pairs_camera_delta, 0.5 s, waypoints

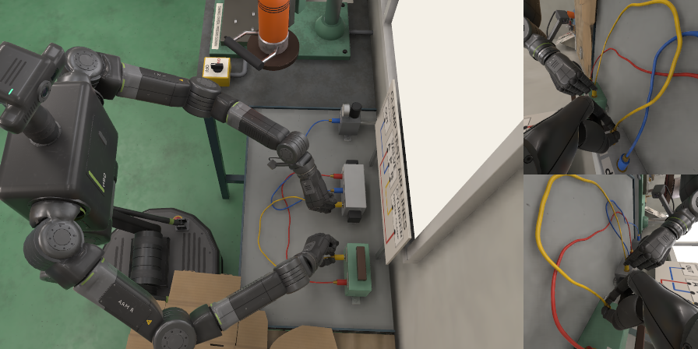R 196 228 1307, 70 36 62, 0 -86 51, 0, tips 17 36 124, 17 54 126, 6 43 70, -10 40 62, -21 40 56. L 202 86 1375, 70 30 65, 8 -93 35, 0, tips 18 -38 124, 16 -56 125, 6 -44 71, -10 -40 62, -21 -40 56. Base. Camera 1326, -1 -44 -90

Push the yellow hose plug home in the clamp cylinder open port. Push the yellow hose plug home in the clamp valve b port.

R: position x=+17 y=+2 z=-4 rotation rx=+0.0 ry=+0.7 rz=-0.1 thumb thumb_x=+0 thumb_y=+21 thumb_z=-8 index index_x=+3 index_y=-22 index_z=-10 middle middle_x=+0 middle_y=+0 middle_z=-5 ring ring_x=+0 ring_y=+1 ring_z=-4 little little_x=+0 little_y=+0 little_z=-3 | L: position x=+16 y=-4 z=-1 rotation rx=-0.3 ry=+0.5 rz=-0.5 thumb thumb_x=+0 thumb_y=-22 thumb_z=-9 index index_x=+4 index_y=+20 index_z=-9 middle middle_x=+0 middle_y=+0 middle_z=-5 ring ring_x=+0 ring_y=-1 ring_z=-5 little little_x=+0 little_y=-1 little_z=-3 | base forward=+0 left=+0 turn_left=+0.0
